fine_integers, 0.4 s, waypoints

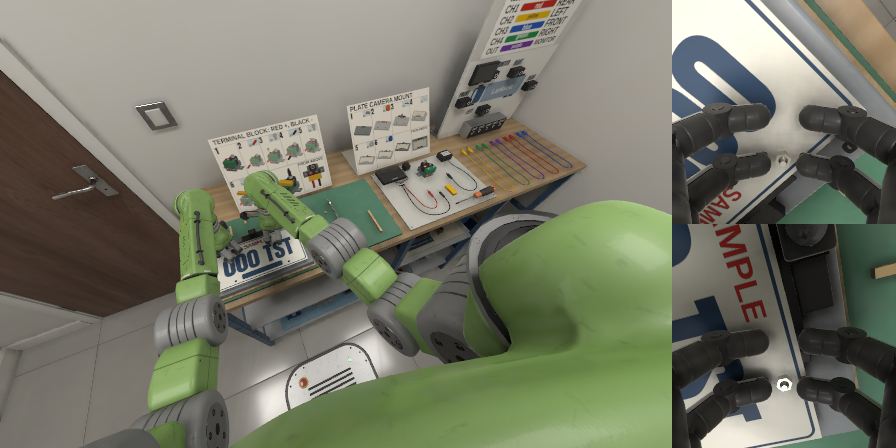R 590 9 55, 2 8 -100, 97 -22 0, 17, tips 18 -16 131, 18 17 130, -18 16 130, -18 -17 130. L 573 183 55, -5 6 -100, 74 67 0, 17, tips 18 16 131, 18 -16 131, -18 -16 131, -18 17 131. Base. Camera 101 -28 759, 52 -22 -82, -39 -92 0
58976,862,5494,-24133,-19245,-978,1708,1822,-1628,13088,1842,1680,13028,-1842,1599,13041,-1842,-1653,13038,57273,18263,5511,-12450,-28009,-548,1670,1842,1630,13088,1842,-1640,13075,-1842,-1621,13078,-1842,1651,13068,0,0,0

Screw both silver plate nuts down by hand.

57314,414,5424,-12505,-27951,-527,1712,1822,-1623,13088,1842,1632,13103,-1842,1624,13052,-1842,-1733,13079,56696,16705,5522,1790,-30511,175,1654,1842,1625,13088,1842,-1648,13068,-1842,-1658,13153,-1842,1682,13107,3,5,0
